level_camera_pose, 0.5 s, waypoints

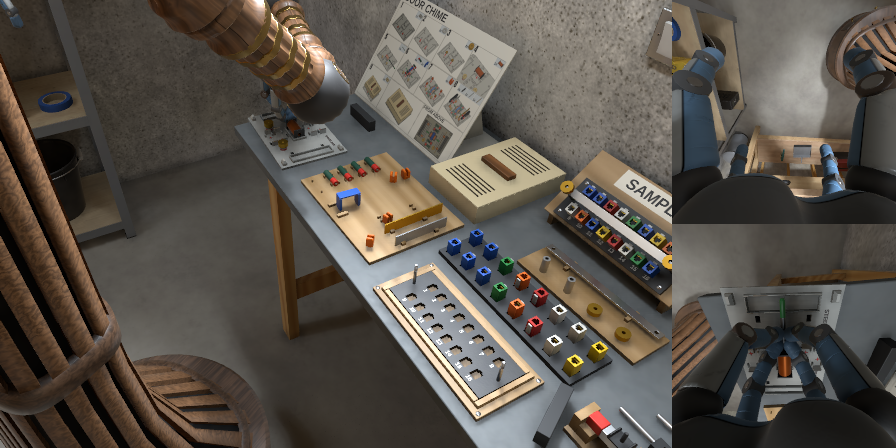R -127 753 1278, -1 100 3, 93 2 -36, 7, tips 0 -13 178, 13 0 178, 0 13 178, -13 0 178. L -839 512 1305, 0 100 0, 98 0 -21, 195, tips 0 110 179, 110 0 179, 0 -110 179, -110 0 179. Base. Camera 788, 0 66 75, 100 0 0
R468688570499600503593502464007t500500500i500500500m500500500r500500500 L290628576500600500598500479195t500500500i500500500m500500500r500500500 B500500500

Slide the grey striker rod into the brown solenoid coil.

R467688572499600503593502464016t500495501i504500501m500505501r495500501
